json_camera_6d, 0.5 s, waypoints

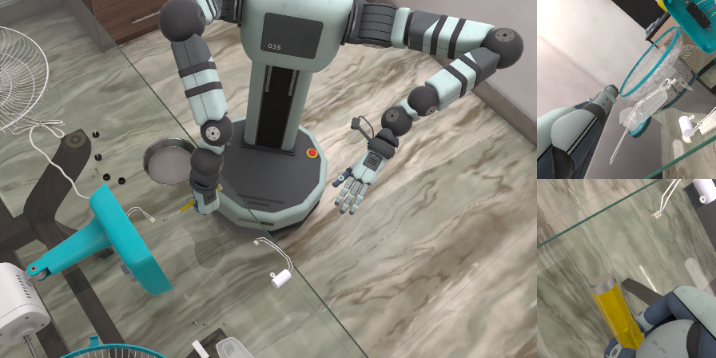R -176 48 1177, -55 4 84, 41 88 23, 0, tips 13 36 103, 14 43 104, 5 39 52, -9 36 47. L 190 35 1130, -29 74 61, 43 -47 77, 24, tips 47 -87 62, 23 -122 80, 4 -126 89, -15 -121 82. Camera 1133, 11 -50 -86
{"right": {"position": [-0.176, 0.048, 1.177], "rotation": [0.727, -0.474, 0.498, 0.413, 0.880, 0.234], "gripper": 0.000, "thumb": [0.013, 0.036, 0.103], "index": [0.014, 0.043, 0.104], "middle": [0.005, 0.039, 0.052], "ring": [-0.009, 0.036, 0.047]}, "left": {"position": [0.190, 0.035, 1.130], "rotation": [-0.851, -0.492, 0.182, 0.435, -0.465, 0.771], "gripper": 0.024, "thumb": [0.047, -0.087, 0.062], "index": [0.023, -0.122, 0.080], "middle": [0.004, -0.126, 0.089], "ring": [-0.015, -0.121, 0.082]}}

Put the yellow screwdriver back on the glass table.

{"right": {"position": [-0.123, 0.073, 1.189], "rotation": [0.758, -0.410, 0.507, 0.524, 0.846, -0.100], "gripper": 0.000, "thumb": [0.016, 0.060, 0.091], "index": [0.019, 0.022, 0.093], "middle": [0.005, 0.038, 0.052], "ring": [-0.009, 0.036, 0.047]}, "left": {"position": [0.204, 0.043, 1.122], "rotation": [-0.864, -0.474, 0.169, 0.411, -0.471, 0.780], "gripper": 0.024, "thumb": [0.047, -0.087, 0.063], "index": [0.023, -0.122, 0.080], "middle": [0.004, -0.129, 0.085], "ring": [-0.015, -0.121, 0.082]}}
